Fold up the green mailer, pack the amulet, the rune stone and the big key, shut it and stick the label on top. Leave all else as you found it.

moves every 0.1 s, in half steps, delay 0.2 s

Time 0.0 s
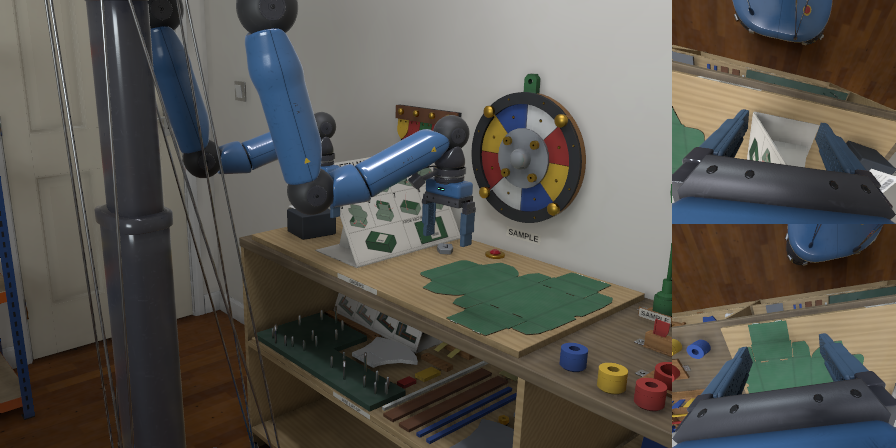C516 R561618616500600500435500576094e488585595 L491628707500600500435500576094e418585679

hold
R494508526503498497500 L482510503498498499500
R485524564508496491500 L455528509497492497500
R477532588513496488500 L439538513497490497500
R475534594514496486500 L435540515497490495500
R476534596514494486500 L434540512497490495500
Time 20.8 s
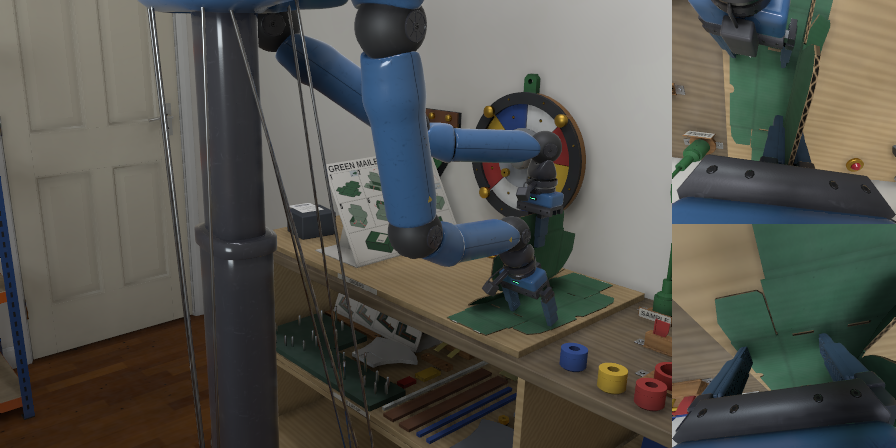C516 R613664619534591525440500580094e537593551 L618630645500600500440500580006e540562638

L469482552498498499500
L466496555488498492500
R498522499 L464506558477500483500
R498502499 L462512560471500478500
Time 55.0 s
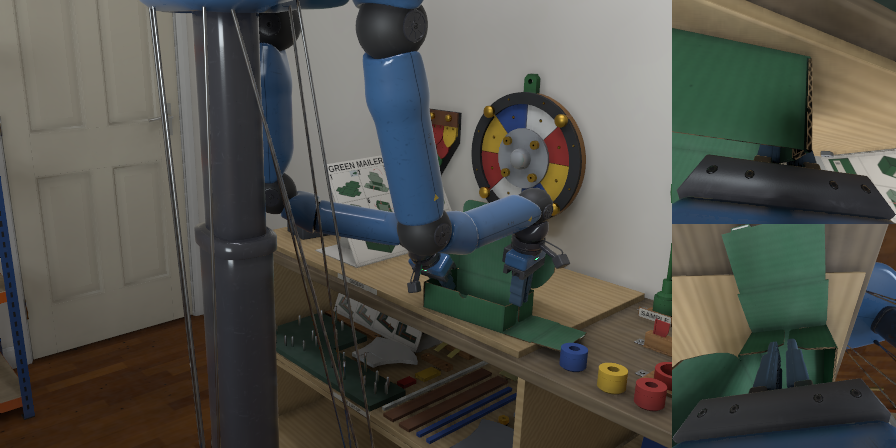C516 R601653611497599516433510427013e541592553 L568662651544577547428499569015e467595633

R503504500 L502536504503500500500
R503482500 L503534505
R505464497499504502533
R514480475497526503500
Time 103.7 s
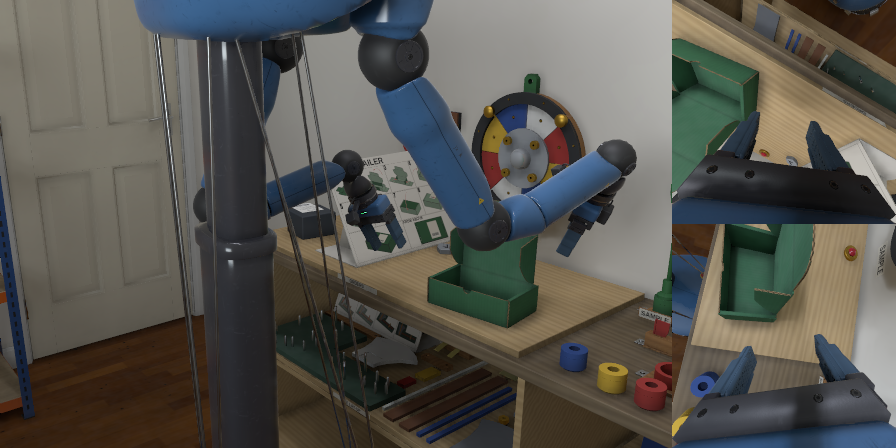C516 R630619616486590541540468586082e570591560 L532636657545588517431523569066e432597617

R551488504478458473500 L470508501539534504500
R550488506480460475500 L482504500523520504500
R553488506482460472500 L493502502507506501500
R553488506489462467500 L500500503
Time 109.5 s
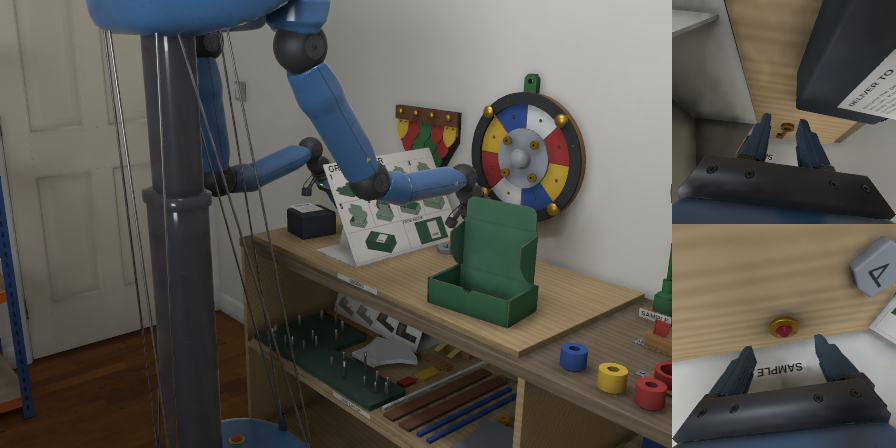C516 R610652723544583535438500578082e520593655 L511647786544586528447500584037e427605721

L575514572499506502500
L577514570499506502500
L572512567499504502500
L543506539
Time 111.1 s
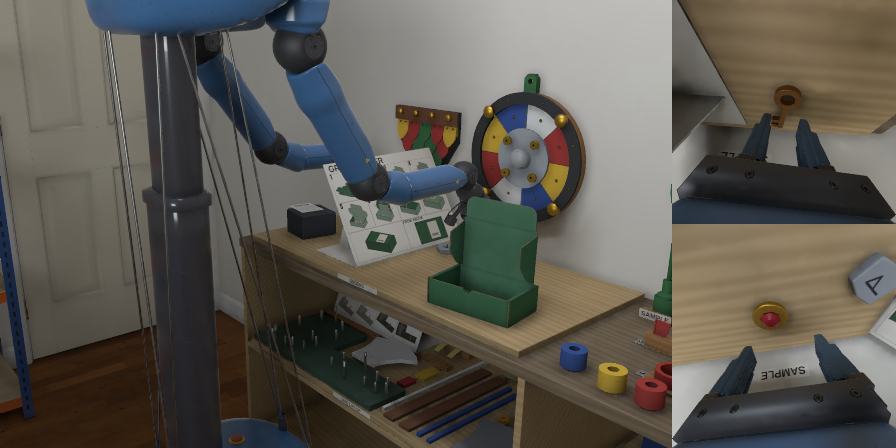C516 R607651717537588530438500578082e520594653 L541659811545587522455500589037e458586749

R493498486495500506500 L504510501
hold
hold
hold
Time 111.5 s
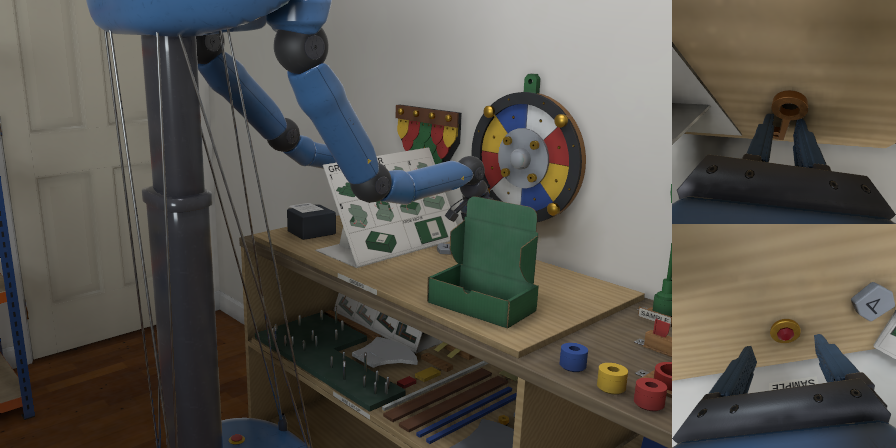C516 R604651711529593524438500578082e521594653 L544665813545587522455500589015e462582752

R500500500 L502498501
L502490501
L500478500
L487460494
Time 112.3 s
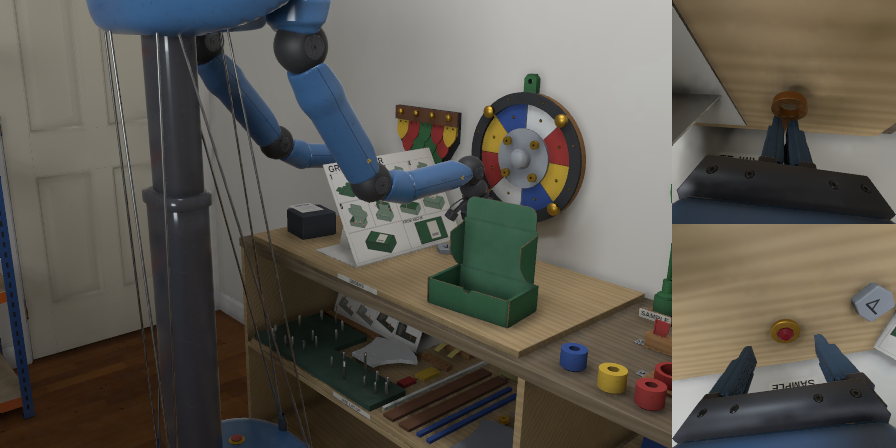C516 R604651711529593524438500578082e521594653 L541655811545587522455500589009e454590746

hold
hold
hold
hold
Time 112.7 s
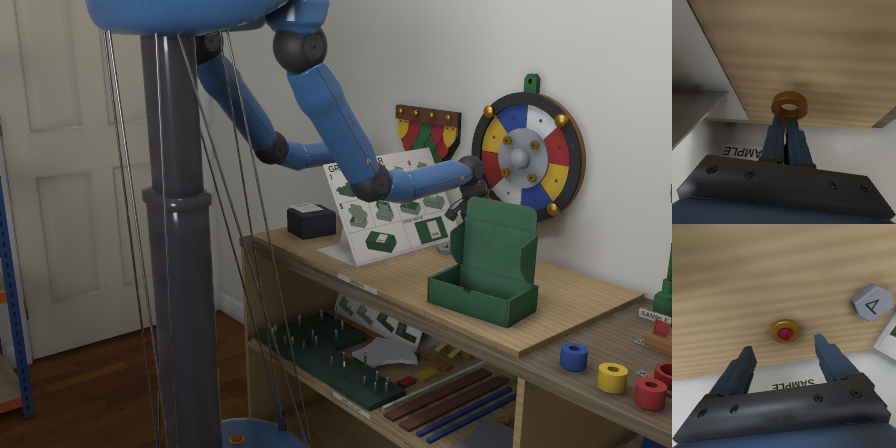C516 R604651711529593524438500578082e521594653 L540653811545587522455500589009e454590746

hold
R514534512
R526568525
R525566524
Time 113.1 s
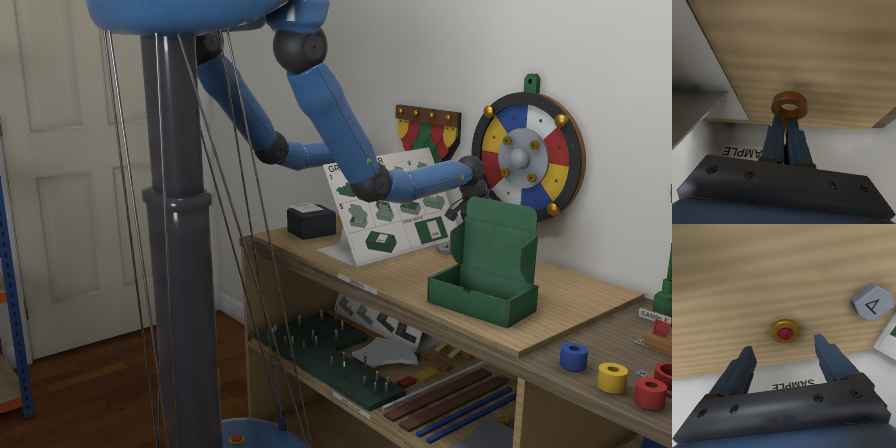C516 R605652711529593524438500578082e522592654 L540653811545587522455500589009e454590746

R518546516500500500460
R508524506500500500460
R500506500500500500460
hold
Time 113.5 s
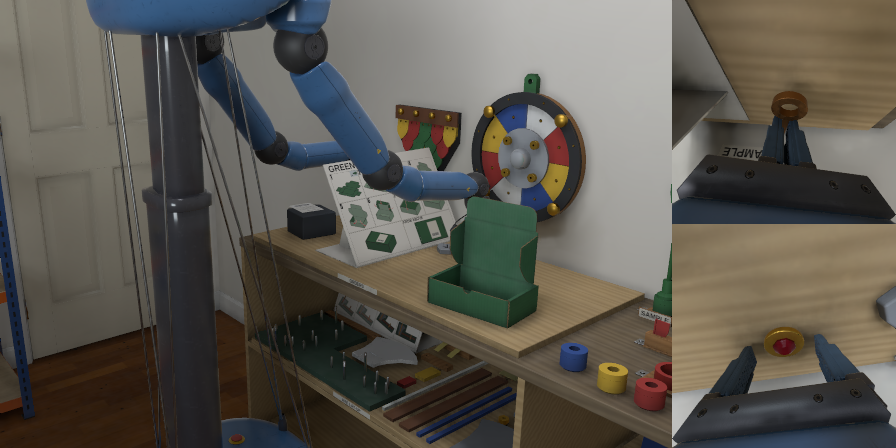C516 R610665716529593523438500578082e529586659 L540654811545587522455500589009e454590746

R500500500500500500460
R500500500500500500460
R500498500500500500490
R500488500500500500490
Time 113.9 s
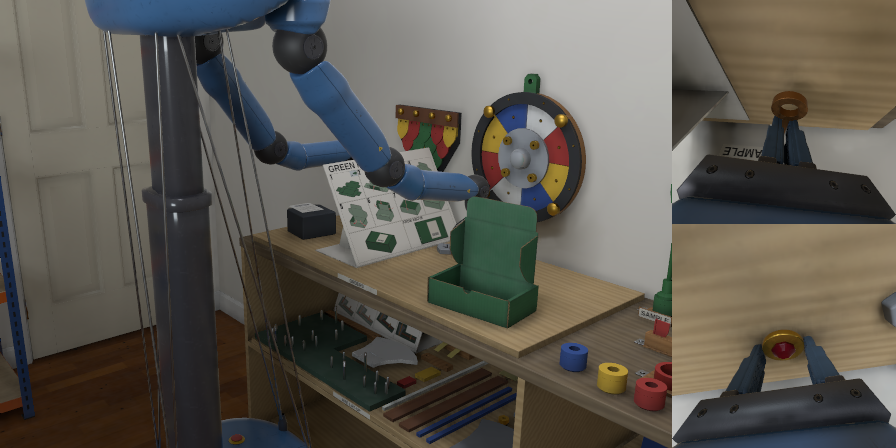C516 R609665716529593523438500578054e529586659 L540653811545587522455500589009e454590746

R498474499500500500490
R489450491
R478428479
R482420456
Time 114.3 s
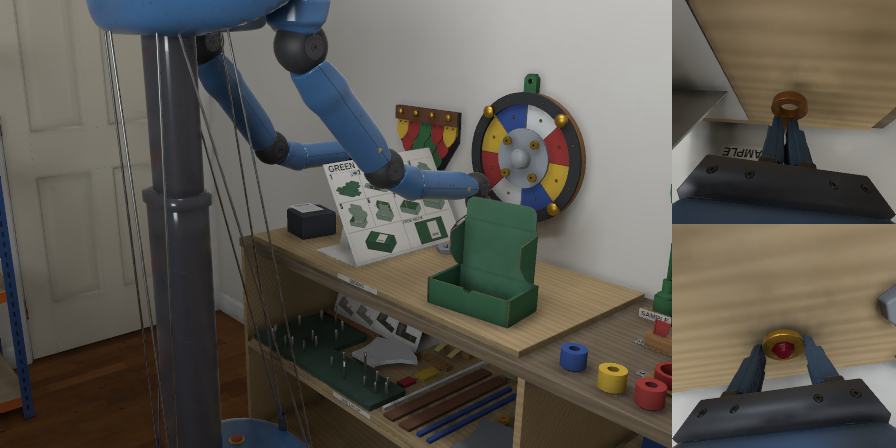C516 R609661715529593523438500578054e526589657 L540653811545587522455500589009e454590746

R490422434500498500500
R495422422
R496422421499498502500
R495422422499496502500
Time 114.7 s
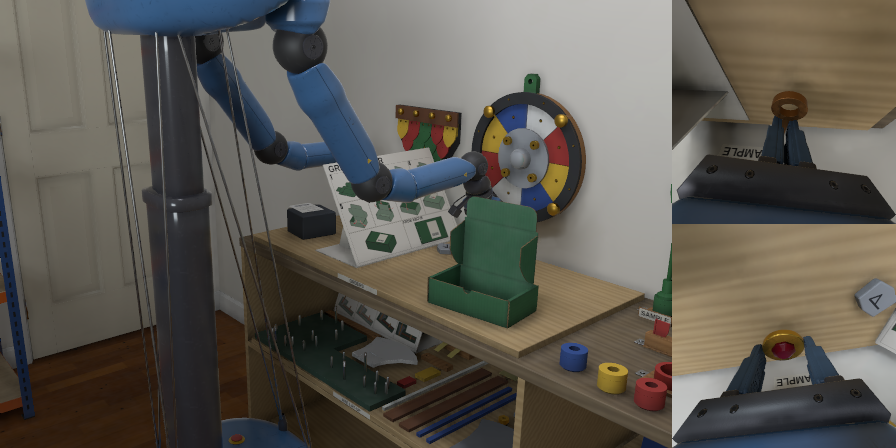C516 R606644704529593524437500578054e520595649 L540653811545587522455500589009e454590746

R495422422499496502500
R495420422
R494420421499498502500
R494422421499496502500
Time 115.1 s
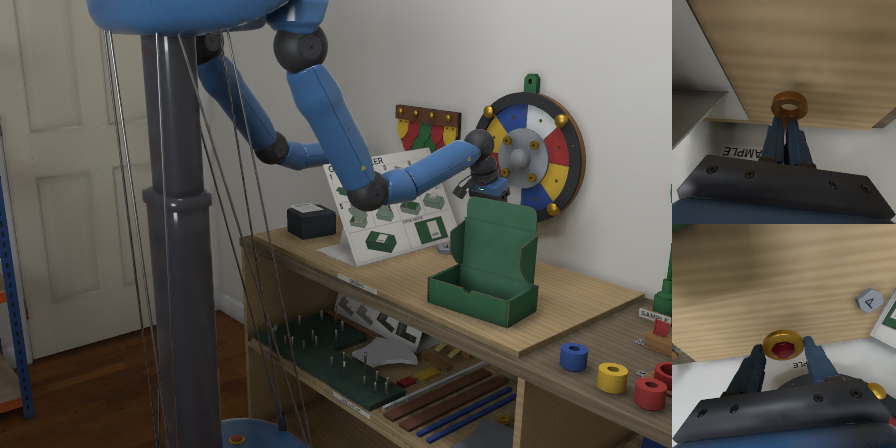C516 R605626687528593524435500576054e519597642 L540653811545587522455500589009e454590746

R495422422
R495420422501500490500
R495420422504500480500
R495422422506502474500
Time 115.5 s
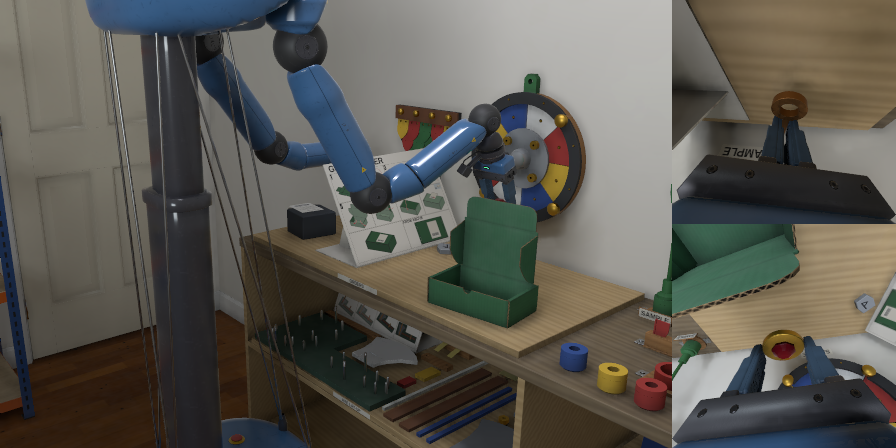C516 R603609670528593525434500575054e521597637 L540653811545587522455500589009e454590746

R494422421508502472500
R492430417506502474500
R489452414503502479500
R485508425497500495500
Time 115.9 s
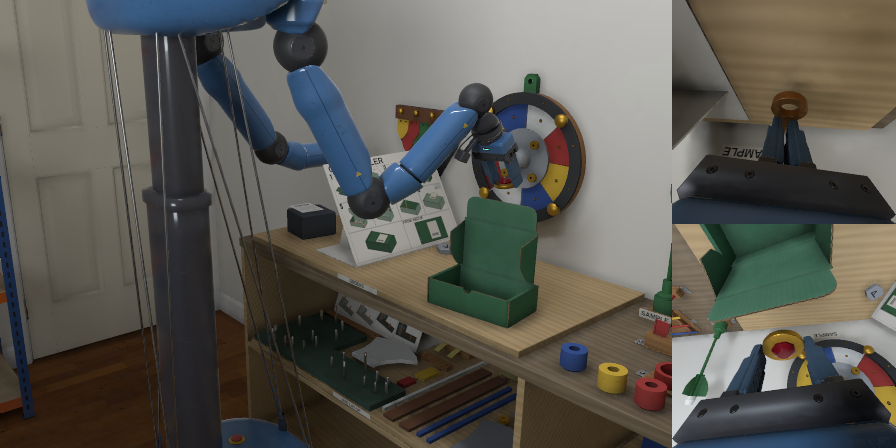C516 R602592653546584529436509576054e518599630 L540653811545587522455500589009e454590746

R484564439491498511500
R484592457490494521500
R483600467491494526500
R483604470491492529500
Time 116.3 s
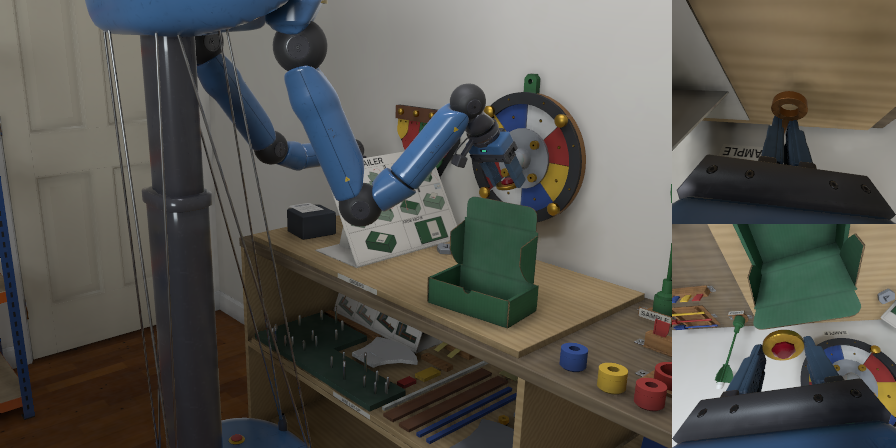C516 R599597638546585527435512575054e511601625 L540653811545587522455500589009e454590746

R483604470492492528500
R483602470496494520500
R482602472498496512500
R481602470499496504500
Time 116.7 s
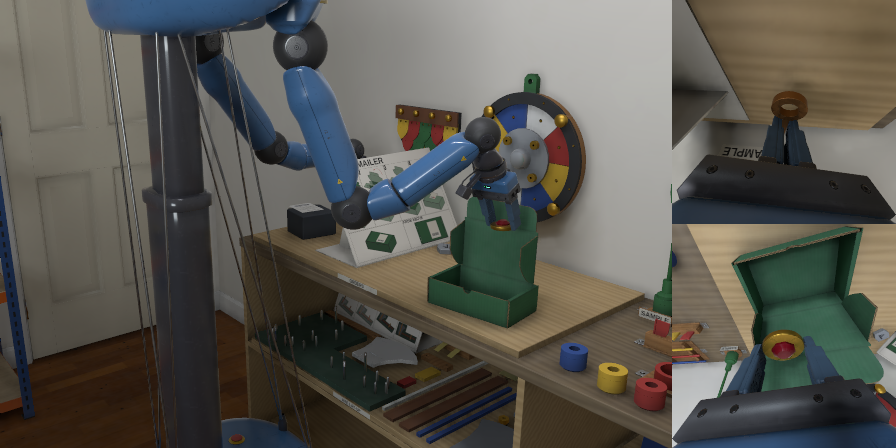C516 R595621631526593524429502570054e508602624 L540653811545587522455500589009e454590746

R482594472
R490556484
R497518495
hold
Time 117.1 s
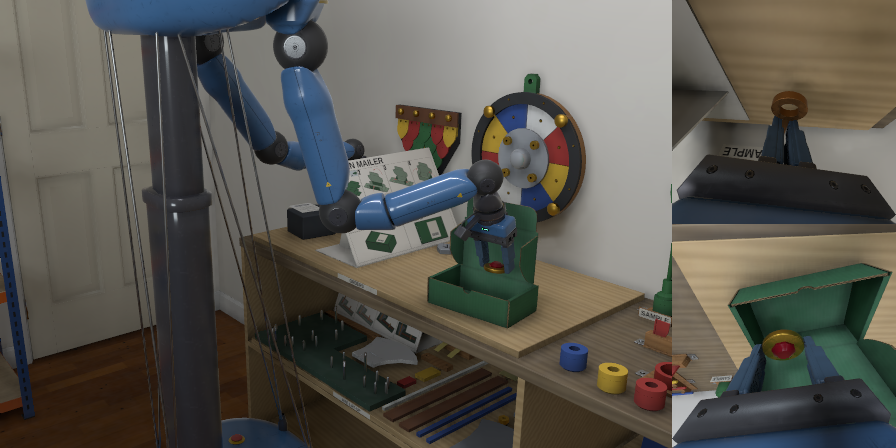C516 R591642625522594524427499569054e501604624 L540653811545587522455500589009e454590746

hold
hold
hold
hold
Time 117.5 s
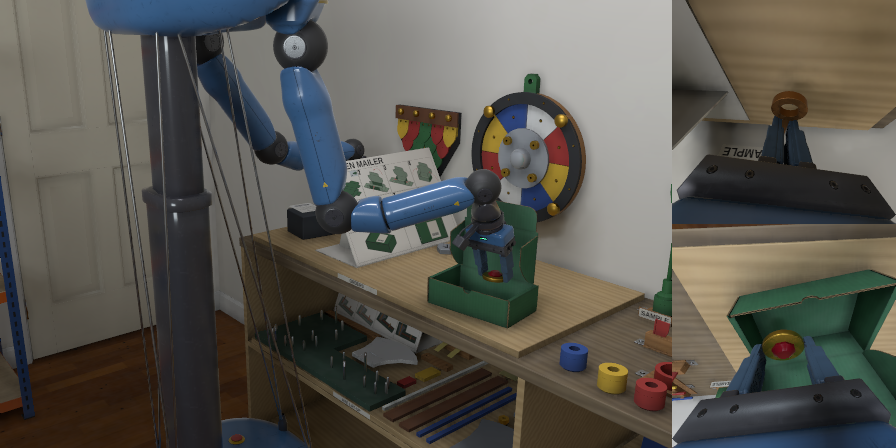C516 R591643625522594524427500569054e501604624 L540653811545587522455500589009e454590746

R500496500
hold
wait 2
R499536502
R499572502
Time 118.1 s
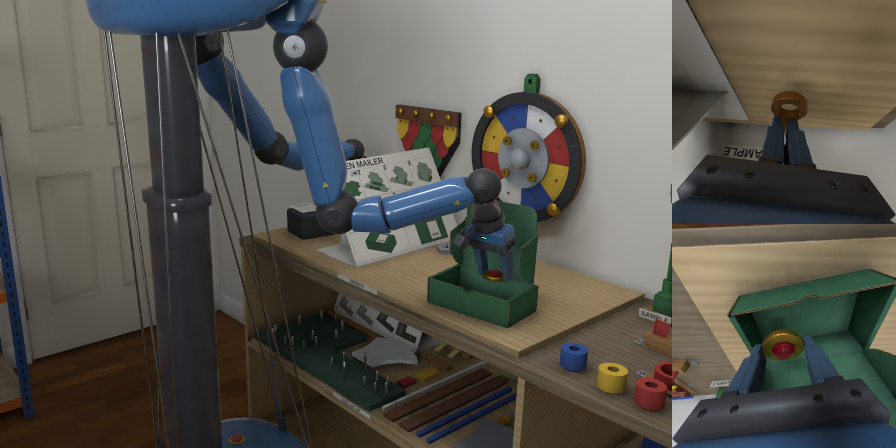C516 R591642625522594524427500569054e501604624 L540653811545587522455500589009e454590746

R500580500
R500572500
R498554499
R498536499500500500515
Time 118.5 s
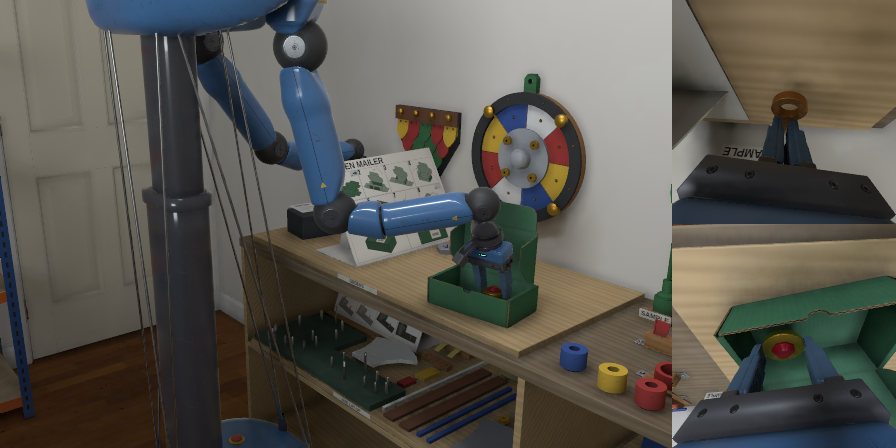C516 R592656625522594524427500569054e500604624 L540653811545587522455500589009e454590746

R498518499
hold
R499500502
R499496502
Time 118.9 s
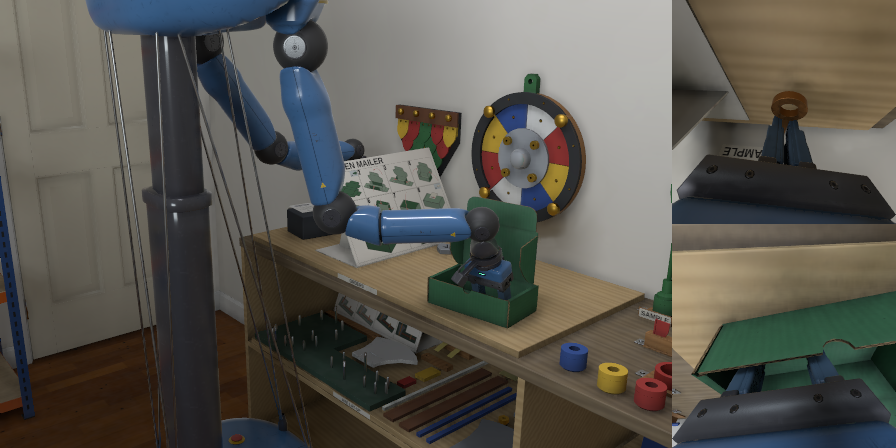C516 R591663625522594524427499569054e500604624 L540653811545587522455500589009e454590746

R500472500
R500442500
R500414500
R495400503500498500504
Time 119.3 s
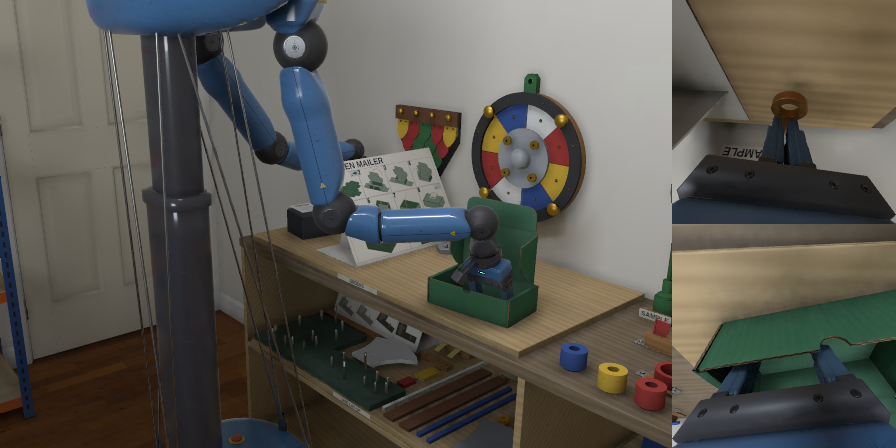C516 R591659625522594524427500569069e499605624 L540653811545587522455500589009e454590746

R478408523500494500500
R460420544499490502500
R449428554499488502500
R448428555500486500500
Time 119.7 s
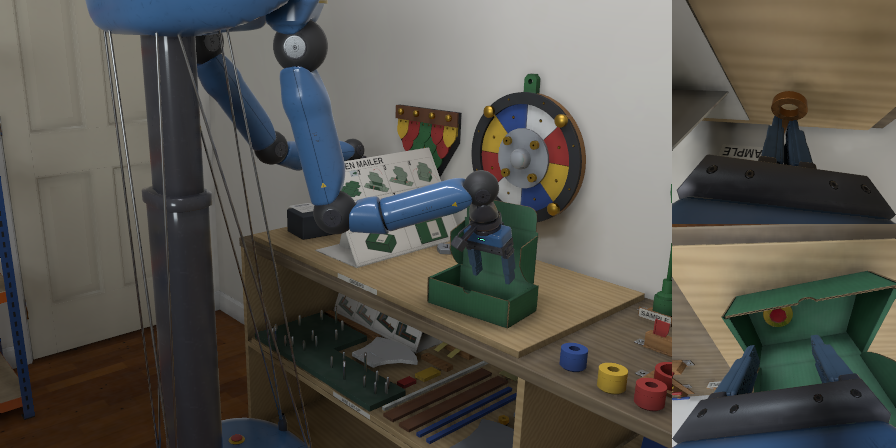C516 R588639629522594524425500567073e498605625 L540653811545587522455500589009e454590746

R448428555502488491500
R449428554503490484500
R448428555506490481500
R448430555507492480500
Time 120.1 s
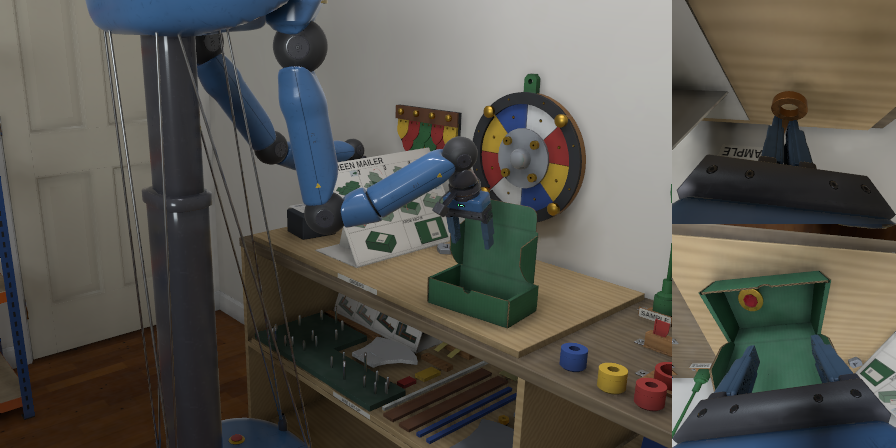C516 R577623640524594526420504560073e491606627 L540653811545587522455500589009e454590746

R448434561508490481500
R454442569510488485500
R471468580507484495500
R488500592502482504500
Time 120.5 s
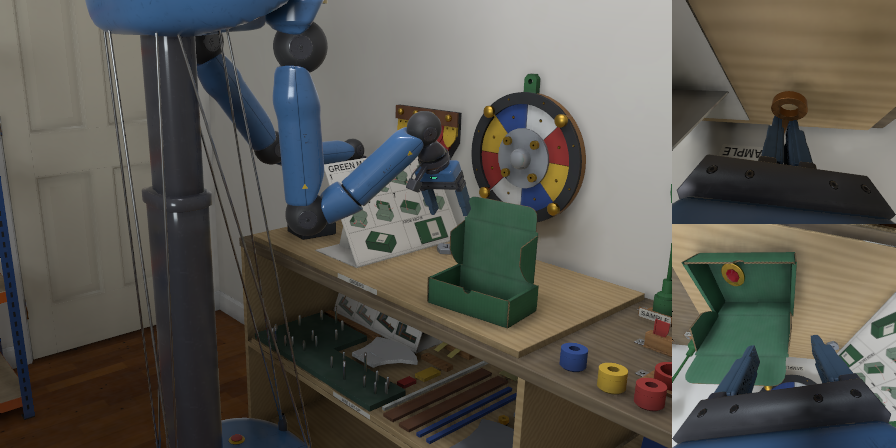C516 R566608653535588532417513555073e482606627 L540653811545587522455500589009e454590746

R506530595495482512500
R519550589491482516500
R522556585489482519500
R522556585489482519500
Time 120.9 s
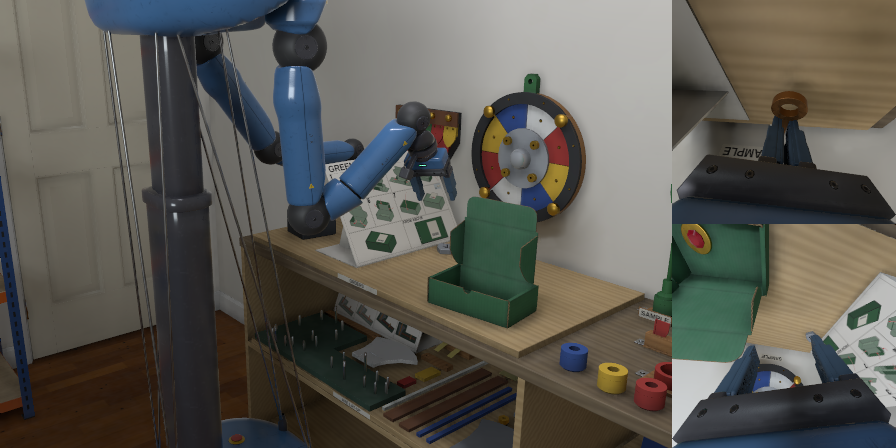C516 R564610673527589535411510544073e490606630 L540653811545587522455500589009e454590746

R522558585490484515500
R522558582491484511500
R522556582495486506500
R524556583499486502500
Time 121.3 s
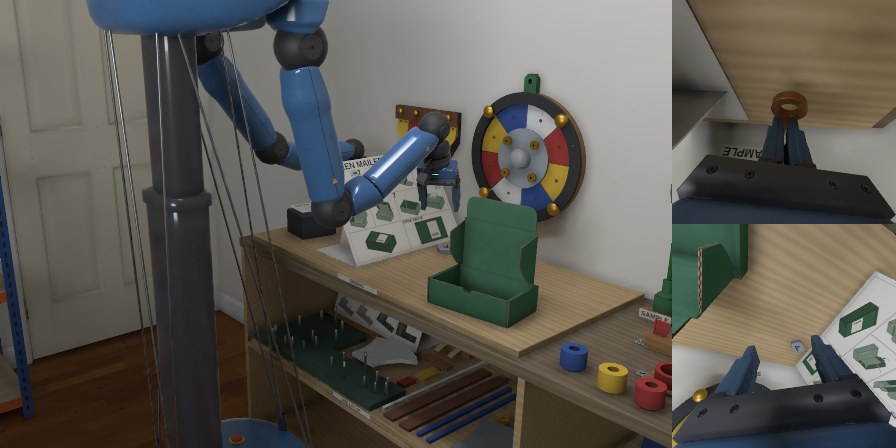C516 R569623691511595530405501531073e502603639 L540653811545587522455500589009e454590746

R524558583500486500500
R524558583500488500500
R522558585500488500500
R522558585500488500500
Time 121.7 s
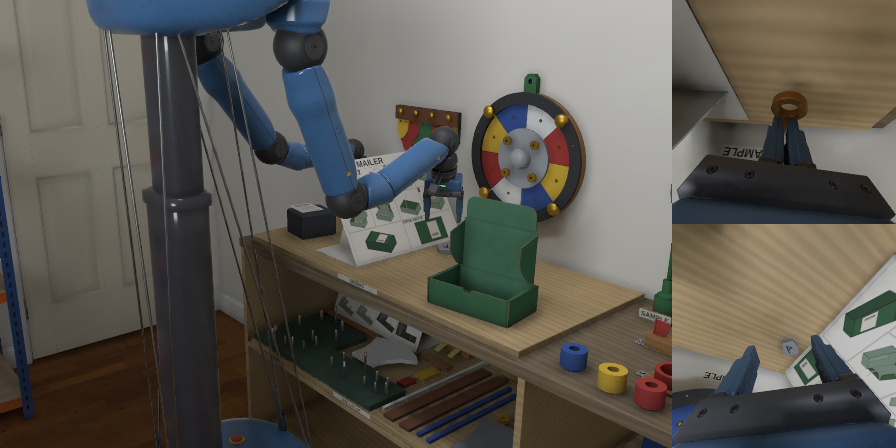C516 R574635709506596529402500521073e509600648 L540653811545587522455500589009e454590746

R522558582501488498500
R522552576501488498500
R512532547500492500500
hold
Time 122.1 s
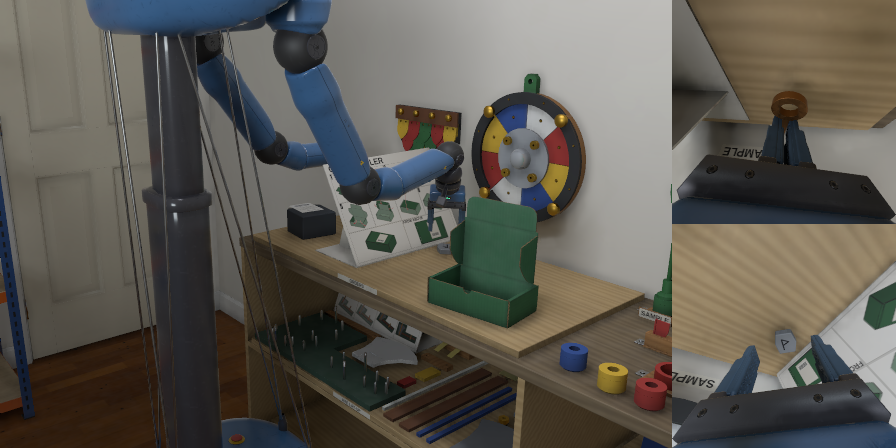C516 R578648728503596529401500512073e518593659 L540653811545587522455500589009e454590746

hold
hold
hold
R502500501
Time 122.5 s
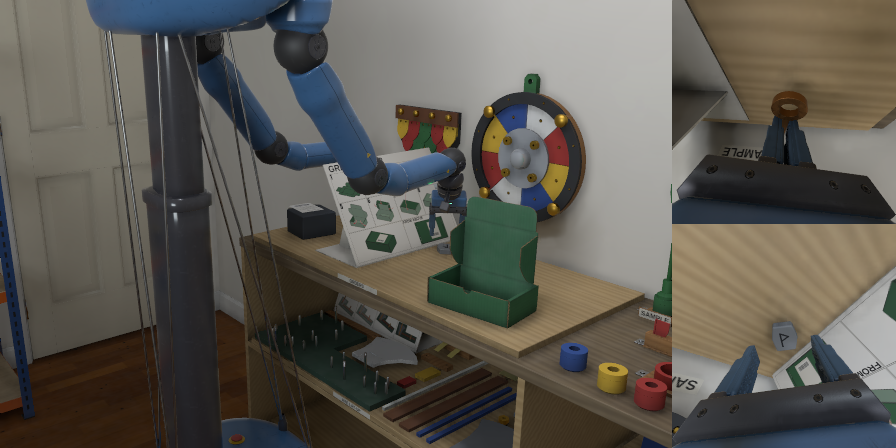C516 R580651732502596529400500510073e519591661 L540653811545587522455500589009e454590746

R502502501
hold
hold
hold
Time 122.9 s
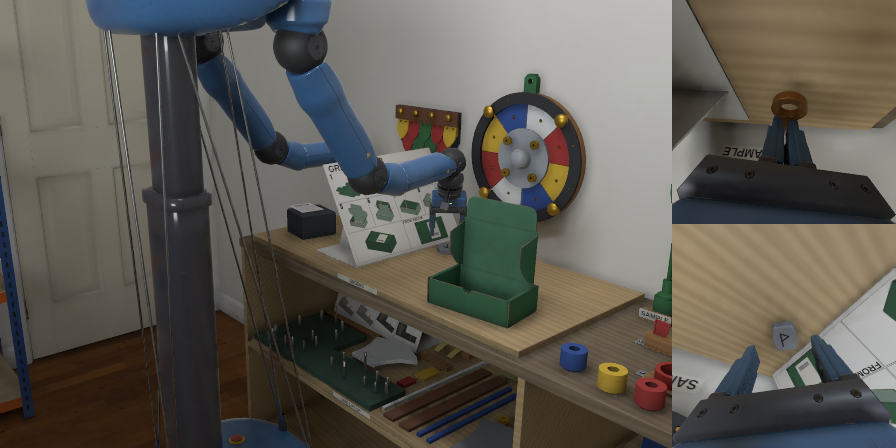C516 R580651732502596529400500510073e519591661 L540653811545587522455500589009e454590746

R503534524500504500500 L473482469506512500500
R507566548500508500500 L447464442508524499500
R505562541 L438460431510528498500
R502546523501502498460 L438458431511528499500
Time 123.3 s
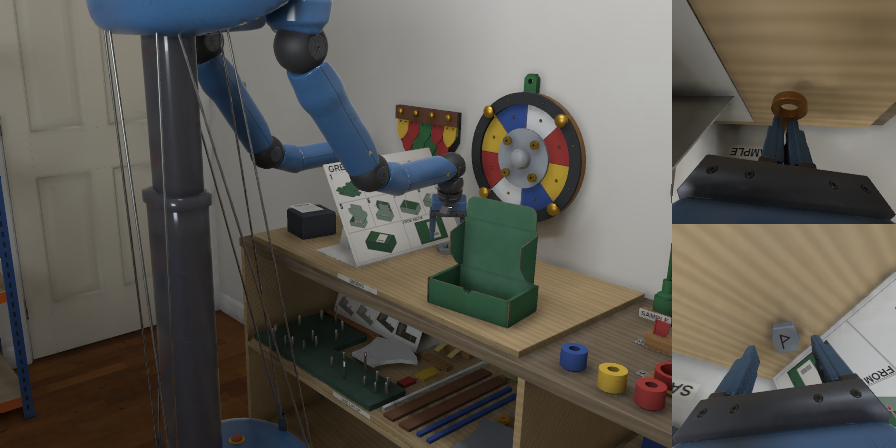C516 R581659737503596529401499513073e522588665 L534650804547586521463497593009e447596739

R501526508501500498460 L438458431511528499500
R500510500500500500460 L438458431508528499500
L438458431508528499500
R500500500500500500460 L438460431511528499500
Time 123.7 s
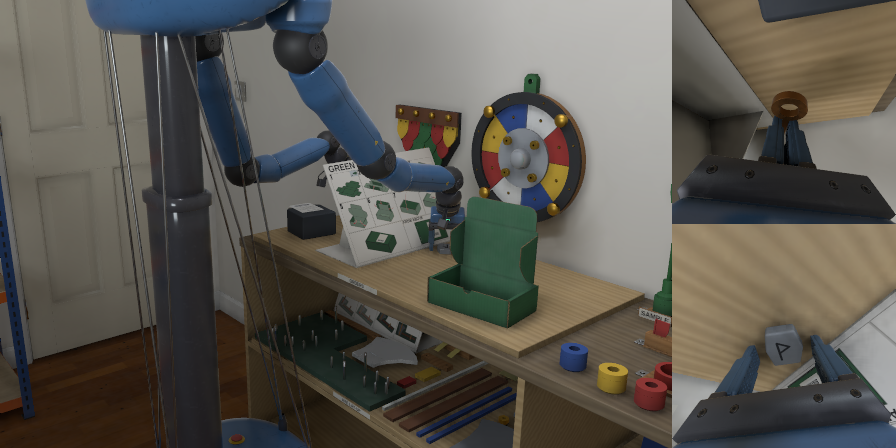C516 R581665740503596529401500513058e525584669 L520641790551584518483490598009e431603726

R500500500500500500460 L436466430511528499500
R498498499500500500490 L435474429510530501500
R498488499500500500490 L433484427510530501500
R500472500500500500490 L433494427510528498500
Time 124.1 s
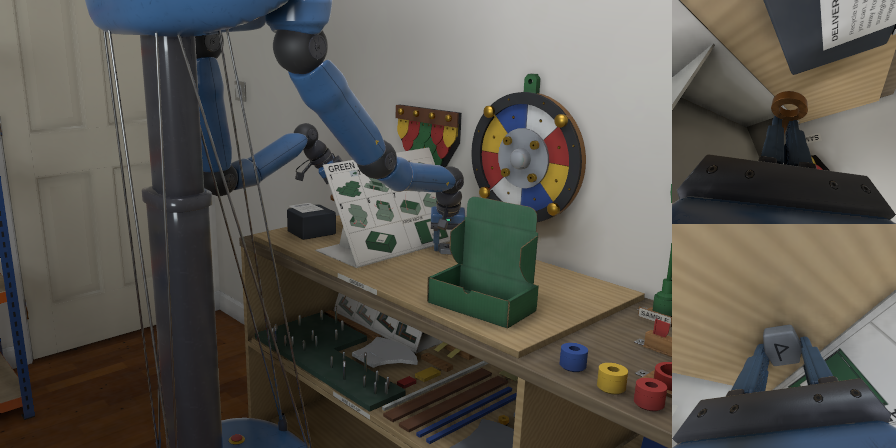C516 R581665740503596529401499513046e525584669 L506633774555582513504481598009e418606714

R498448490 L433506425510528498500
R493428478501502498500 L433514425511528499500
R475428465501508498500 L435518429511528499500
R453434457503516500500 L436520430508526499500
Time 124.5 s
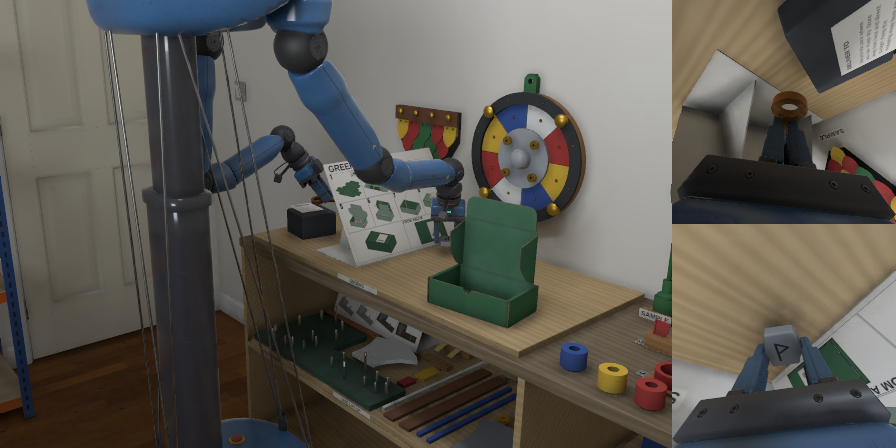C516 R580655737504596529401500514046e521589665 L492634758558581508525473593009e402604699

R441440455504520498500 L436520430508526499500
R440440454504520498500 L435520429510528501500
R440438454506520500500 L435522429510528501500
R440438454506520500500 L436520433510526498500
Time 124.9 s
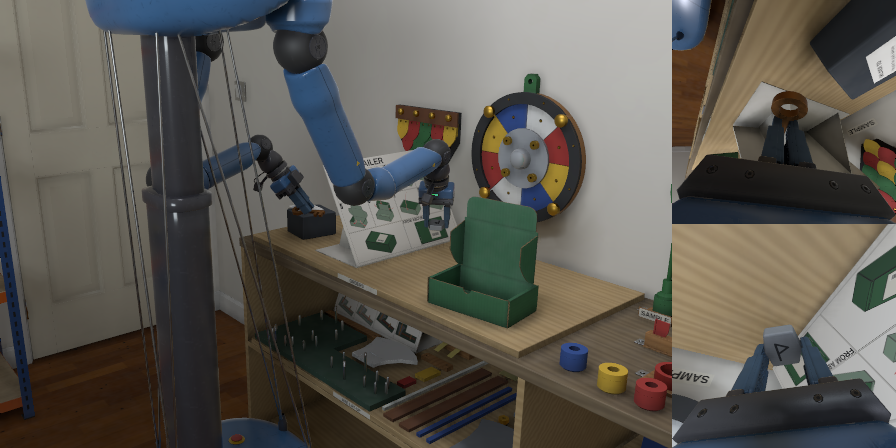C516 R569641728510595531404501527046e508599653 L477639742559581502543467584009e389597683

R440438454503520500500 L461512456506516500500
R442438454503522500500 L487504484
R441438455504522498500 L500502500500502500500
R441438455504520498500
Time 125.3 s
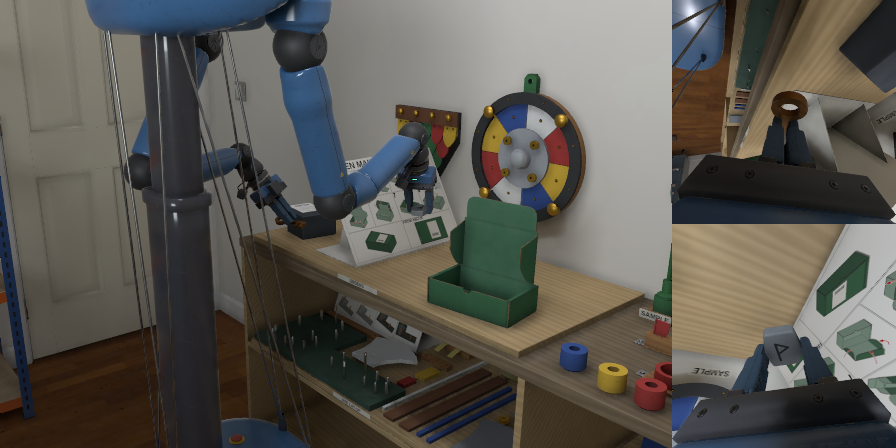C516 R556627717516593532409501542046e497603644 L468641733560580498553463576009e383591672

R440438454504520498500
R441440455504520501500 L498498499
R462462470503514500500 L498498499
R488488490
